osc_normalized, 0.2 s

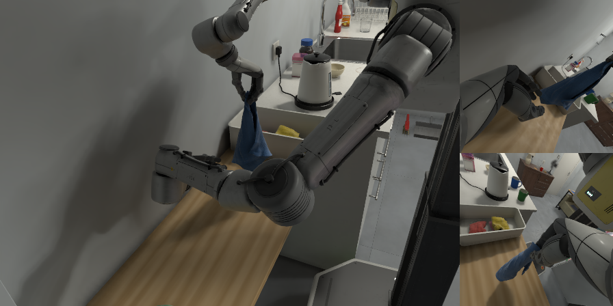R 499 87 379, 10 -6 -99, -77 -64 -3, 0, tips 18 48 133, 18 63 136, 6 57 134, -11 55 131. L 544 218 206, -61 -72 -34, -78 60 14, 22, tips 15 -31 134, 25 -70 135, 7 -70 135, -11 -70 131. Camera 139 1014 818, 35 -77 -54, -92 -38 -6

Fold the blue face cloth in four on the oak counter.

[0.004, -0.007, -0.005, -0.044, 0.041, 0.002, 1.00, 0.000, 0.000, 0.000, 0.000, 0.000, 0.000, 0.000, 0.000, 0.000, 0.000, 0.000, 0.000, 0.013, -0.047, -0.003, 0.007, -0.006, -0.060, 0.57, 0.000, 0.000, 0.000, 0.000, 0.000, 0.000, 0.000, 0.000, 0.000, 0.000, 0.000, 0.000]
